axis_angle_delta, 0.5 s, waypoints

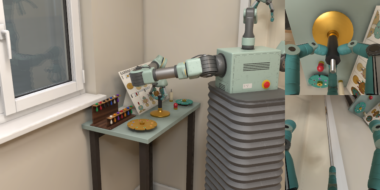R 206 -160 616, 42 0 -91, 65 70 30, 142, tips 0 -82 147, 71 41 147, -71 41 147. L 424 348 99, 0 0 -100, 21 98 0, 20, tips 0 19 131, 15 -9 132, -16 -9 131. Base. Camera -1546 959 729, 93 -24 -28, -25 -97 -2

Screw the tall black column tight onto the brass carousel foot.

right position: 0.0 0.0 0.0
left position: 0.1 0.0 0.0; rotation: 0.00 0.00 -1.00 77.1; gripper: 0.5; thumb: 0.0 -1.0 -0.6; index: -1.5 1.0 -1.1; middle: 1.4 0.7 -1.0
base: 0.0 0.0 0.0
